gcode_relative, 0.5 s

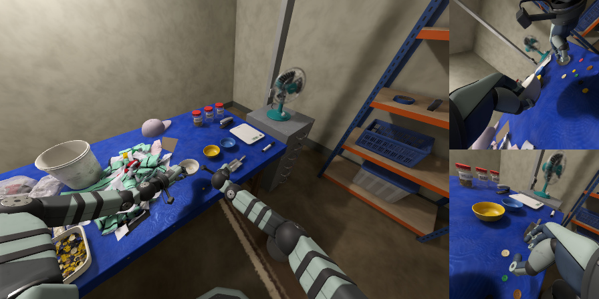R 642 96 813, 38 42 -83, 82 -57 9, 18, tips 14 18 91, 14 61 92, 5 37 62, -8 34 56. L 578 255 846, 53 -24 -82, -74 33 -58, 0, tips 13 -31 105, 19 -43 106, 4 -42 104, -10 -43 102. Camera 139 12 1423, 74 8 -66, 11 -99 0

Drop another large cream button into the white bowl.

T1 G91 G1 X3.8 Y1.5 Z-7.1 A0.4 B1.0 C-0.7 S18.1
T2 G91 G1 X0.2 Y-0.3 Z-0.2
